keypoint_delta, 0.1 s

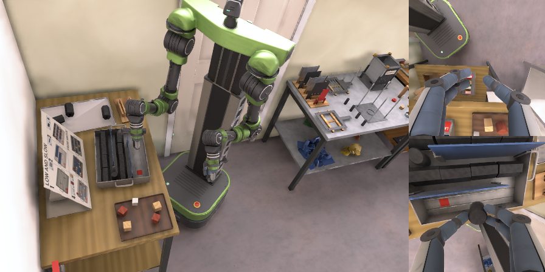R -145 1331 1044, -5 98 19, -23 -20 95, 26, tips 0 -22 145, 12 21 147, -12 22 146. L 238 1373 905, 0 100 0, 26 0 -96, 21, tips 0 20 146, 12 -18 146, -12 -19 147. Base. Camera 1484, 12 76 64, 99 -16 0

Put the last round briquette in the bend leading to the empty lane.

R464500582500497502526506476t500510497i500491498m500492498 L500500500499500504501500495i500500500m500500500 B500500500
